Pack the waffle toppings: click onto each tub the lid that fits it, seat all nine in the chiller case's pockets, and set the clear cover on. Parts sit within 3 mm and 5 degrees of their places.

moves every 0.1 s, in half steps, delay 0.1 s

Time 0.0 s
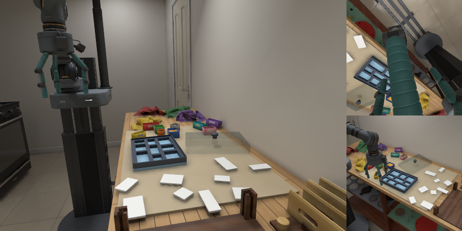C514 R407524431500600501402500481128e382442483

hold
B501500502
B502500507
B504500513
B506500520
B508500528
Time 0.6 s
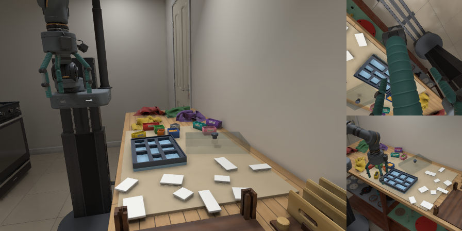C514 R413524431500600501402500478128e385442482

B510500534
B513499540
B515498546
B517498551
B519497556
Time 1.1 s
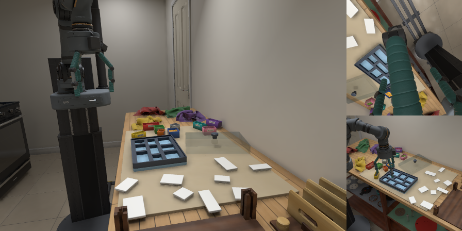C514 R434524435500600501407500463128e399442481

B521496562
B523495567
B525492570
B526490573
B528489577
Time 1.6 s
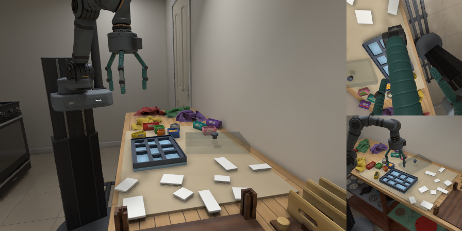C514 R461524445500600501418500442128e415442481

B528487579
B528484581
B527482582
B527480584
B526478583
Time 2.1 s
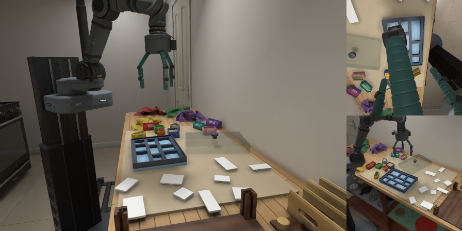C514 R492524466499600501442500418128e438442486

B524477583
B522476583
B520475582
B518475579
B516475577
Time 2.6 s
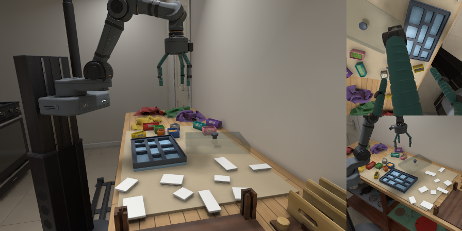C514 R507524492499600500470500404128e449442494

B513475574
B510476570
B509478566
B507480562
B505482558
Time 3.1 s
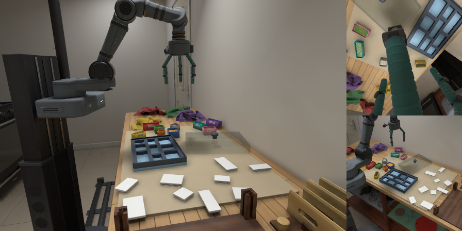C514 R508524516499600500496500400128e451442503

B504484551
B503486546
B502488540
B501490534
B500492527
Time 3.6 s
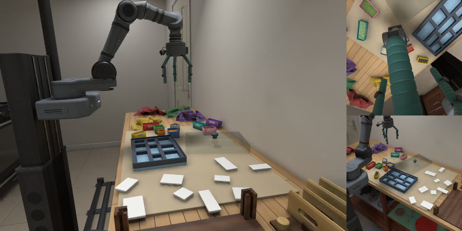C514 R504524531499600500512500401128e450442509

B500494521
B500496515
B500497508
hold
hold
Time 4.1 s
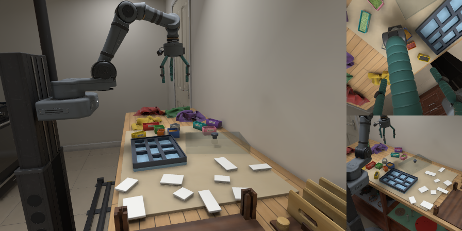C514 R501524537499600500518500402128e449442511

hold
hold
E498500
E484501
E458503
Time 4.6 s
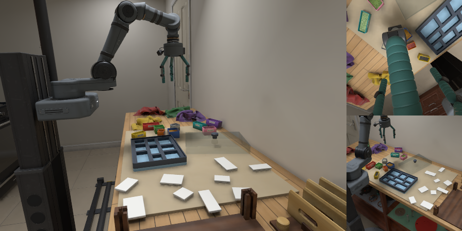C514 R501524536499600500518500402128e449442511

E424505
E393508
E370509
E357510
E357510
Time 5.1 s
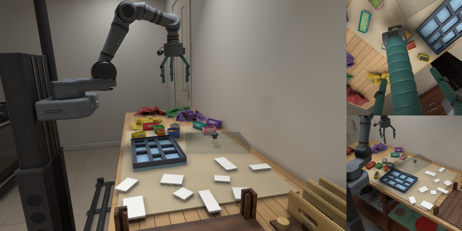C514 R501524536499600500518500402128e449442511

E369509
E393508
E426505
hold
hold
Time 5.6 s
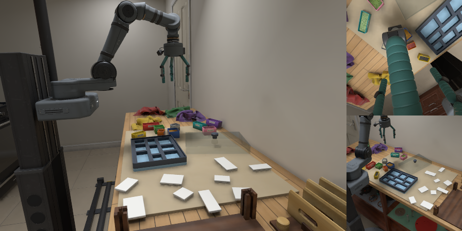C514 R501524536499600500518500402128e449442511

hold
hold
hold
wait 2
R510510500500504500497
R524522500500508498489
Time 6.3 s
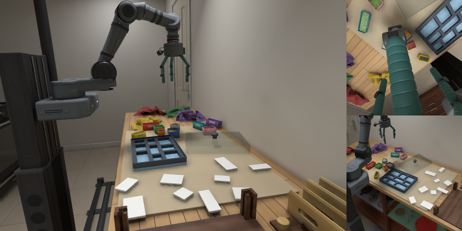C514 R502524536499600500517500401127e450442512

R542538503500512498500
R558550505500516498487
R568562505502520496500
R572568503502522496485
R570570503502524496500
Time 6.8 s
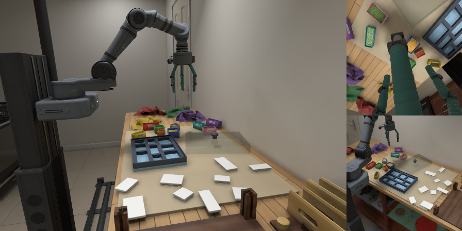C514 R517539537500600500501500400104e464452515

R570572503502524494485
R570574503502522494500
R568574505502522494485
R562578503502524494500
R558582503502524494486
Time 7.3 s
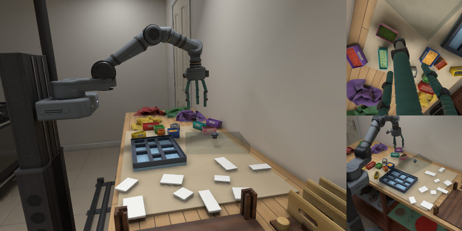C514 R535560538503600501478501402080e479470519

R548580505502520494500
R536574505502518494492
R522556502502514494500
R510536502502510496500
R504518500
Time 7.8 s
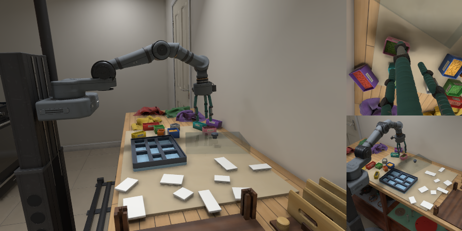C514 R543576539506600501464503407069e485483520

R502506500
R502502500
hold
hold
R500512500
R502528500
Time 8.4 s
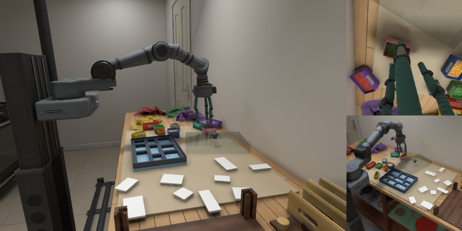C514 R543578539507600501463504407069e485485520

R504542500
R506544498
R504540498
R502530500
R502524500500500498500
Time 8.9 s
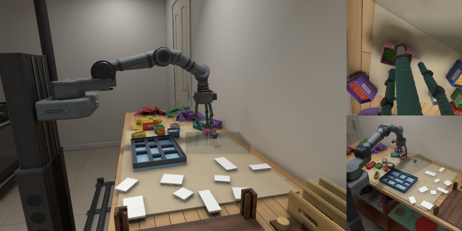C514 R544588538506600501463503407069e487492521

R502522502500500498481
R502514500
R502506500
hold
hold
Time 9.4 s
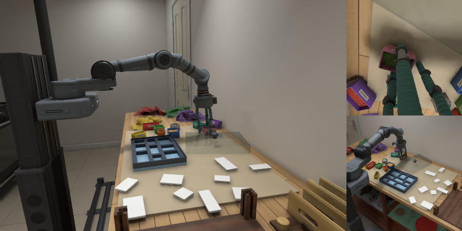C514 R544593539507600501463504407055e488495521

hold
R500500500500500500494
hold
hold
hold
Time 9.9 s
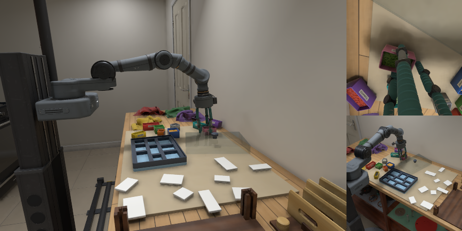C514 R544593539507600501463504407054e488495521

hold
R498482500
R498462498500498500500
R496440484498488500500
R491428464498480502500
R487432438500476502500
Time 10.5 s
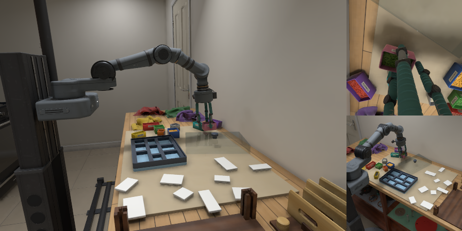C514 R544581535508600501471503404054e486484518

R482448414500474502500
R480468398500474504500
R478482396498474504500
R478492394498474502500
R478498394498476502500
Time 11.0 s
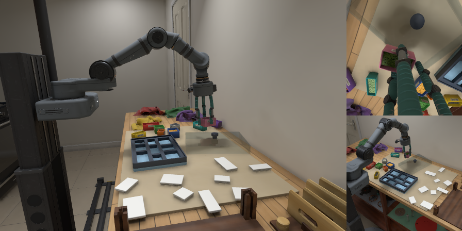C514 R539573512506600502493503400054e484471504

R478500394500476502500
R478500394500474502500
R478500394500474500500
R478500394500474500500
R478498394498474502500
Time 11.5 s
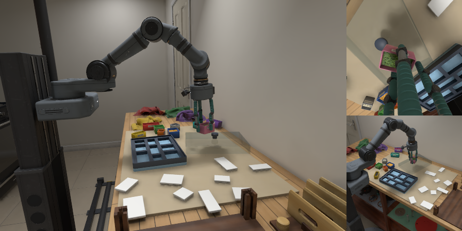C514 R533573482505600504517503402054e481465484

R478500394498474502500
R478500394500474502500
R478500394500474500500
R478498394500474500500
R478500394498474500500
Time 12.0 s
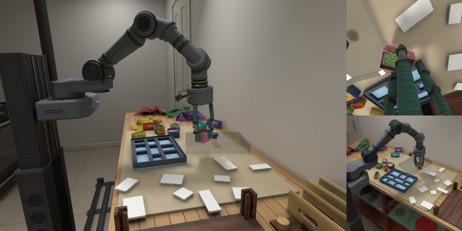C514 R526572450503600505543504410054e478465460

R478502394498474500500
R478506396500474500500
R480514396500474500500
R480526400500474500500
R484544414500476500500
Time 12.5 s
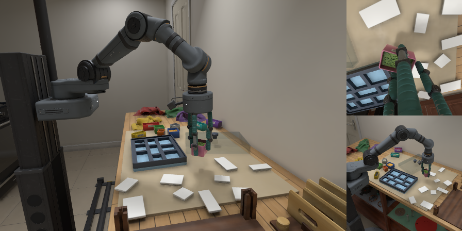C514 R521575424502600506563504422054e475469444

R487556434500478498500
R493552462498482498500
R498538484498488498500
R500520500
R502506502
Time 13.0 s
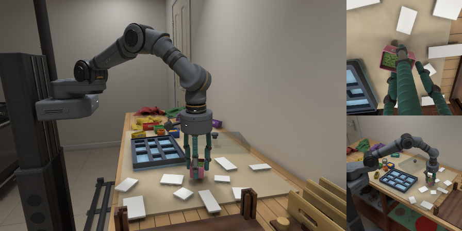C514 R519587412502600507574503433054e475481432

hold
R500500500
hold
hold
R500510502502498500500
R502518502
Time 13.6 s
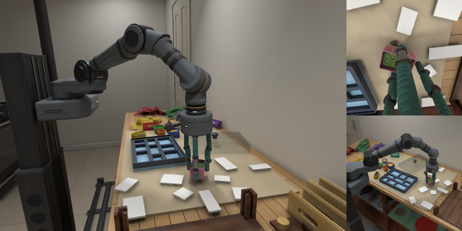C514 R519588412502600507575504434054e476481432

R502520502
R502516500
R500514502
R500510500
R500506500
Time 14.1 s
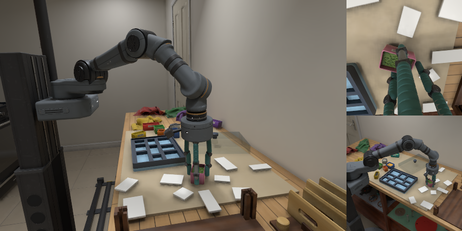C514 R519592413502600508575504434054e477484432

hold
hold
R500502500498500500511
R500500500
hold
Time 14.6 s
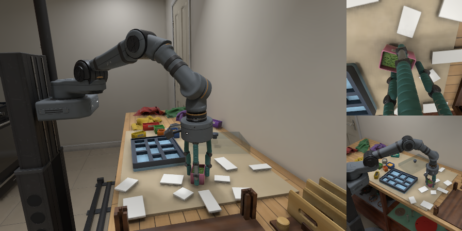C514 R519593413502600508575504434061e477484431

R500498500500500500500
hold
hold
hold
hold
R500486500
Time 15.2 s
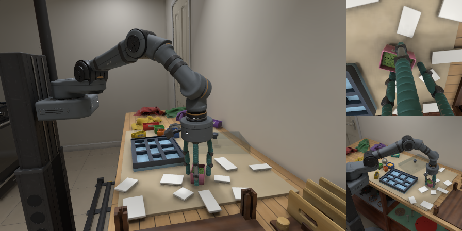C514 R519592413502600508575504434065e477484432

R500472498
R500464496
R496464494500498500500
R492474488498492500500
R484488480498486500500
